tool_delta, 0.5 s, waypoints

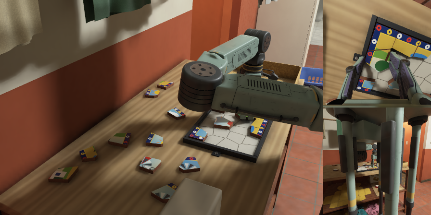R 297 526 980, 0 100 0, -15 0 -99, 62. Base. Camera 560, 0 47 88, 100 0 0

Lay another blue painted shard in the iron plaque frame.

R500499499500501500515 B500500500
